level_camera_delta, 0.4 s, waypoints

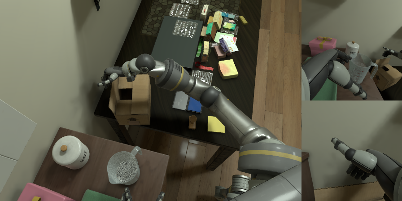R -239 770 463, -50 76 -42, -82 -26 51, 0, tips 87 46 60, 17 38 100, 4 39 99, -9 39 97, -22 42 88. L -65 658 45, 2 61 79, 99 8 -8, 81, tips 13 10 103, 18 -89 104, 3 -90 105, -11 -90 102, -24 -88 86. Camera 999, -6 89 45, 100 7 0

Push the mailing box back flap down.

R478534503511493496501t500500500i500501500m500500500r499500500l504500499 L500500500
